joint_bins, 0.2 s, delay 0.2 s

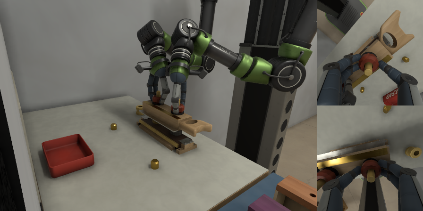R joints -3 -5 122 40 -102 118, 422 -132 971, 0 0 -100, -19 -98 0, 37, tips 0 -27 144, 12 26 146, -12 27 146. L joints -44 7 109 -41 -104 -113, 431 -23 972, 0 0 -100, 80 60 0, 37, tips 0 26 144, 12 -29 147, -12 -28 146. Torso joints 707. Base. Camera 884 429 1203, -60 -73 -34, -78 63 2

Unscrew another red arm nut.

128 123 133 118 144 150 133 128 117 128 128 137 128 128 135 128 129 120 138 137 145 103 131 128 139 129 128 121 128 128 120 128 128 128 128 128
